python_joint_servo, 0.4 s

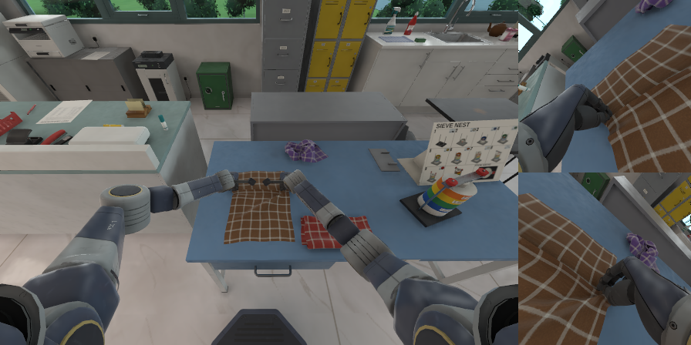R joints 10 42 -51 45 10 -43 36, 652 -114 815, 2 0 -100, 100 0 2, 0, tips 13 53 119, 23 49 123, 4 59 125, -13 51 122, -28 53 109. L joints 15 63 -106 45 39 -34 66, 654 114 815, 3 0 -100, -100 0 -3, 0, tips 15 -50 123, 22 -53 126, 5 -47 125, -13 -47 122, -28 -49 109. Torso joints 681. Base. Head 0 48. Camera 112 0 1541, 67 0 -75, 0 -100 0
right.servo_j([0.180, 0.735, -0.888, 0.790, 0.183, -0.759, 0.620])
right.gripper.move(0.000)
right.move_thumb(0.013, 0.053, 0.119)
right.move_index(0.023, 0.049, 0.123)
right.move_middle(0.004, 0.059, 0.125)
right.move_ring(-0.013, 0.051, 0.122)
right.move_little(-0.028, 0.053, 0.109)
left.servo_j([0.266, 1.093, -1.857, 0.783, 0.681, -0.597, 1.147])
left.gripper.move(0.000)
left.move_thumb(0.015, -0.050, 0.123)
left.move_index(0.022, -0.053, 0.126)
left.move_middle(0.005, -0.047, 0.125)
left.move_ring(-0.013, -0.047, 0.122)
left.move_little(-0.028, -0.049, 0.109)
torso.move(0.681)
base.move(0.000, 0.000, 0.000)
head.move(0.001, 0.839)

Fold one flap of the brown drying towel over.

right.servo_j([0.201, 0.725, -0.888, 0.846, 0.181, -0.801, 0.611])
right.move_thumb(0.020, 0.075, 0.105)
right.move_index(0.020, 0.036, 0.116)
right.move_middle(0.005, 0.046, 0.120)
left.servo_j([0.293, 1.109, -1.855, 0.839, 0.680, -0.634, 1.148])
left.move_thumb(0.021, -0.086, 0.102)
left.move_index(0.019, -0.027, 0.113)
left.move_middle(0.005, -0.036, 0.119)
